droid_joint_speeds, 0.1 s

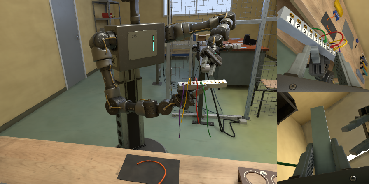R joints 19 2 -25 89 -18 22 34, 597 23 180, 54 65 54, -84 49 25, 30. L joints 106 43 -112 117 -15 -6 -27, 569 73 239, 40 -77 -49, -34 -63 70, 45. Torso joints 735. Camera 1152 -674 494, -80 48 -36, 54 84 -5

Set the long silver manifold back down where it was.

[0.00, 0.00, 0.01, 0.03, 0.00, -0.03, 0.01, 1.00, -0.22, 0.16, 0.02, -0.01, 0.31, 0.01, 0.35, 0.56, -0.009]
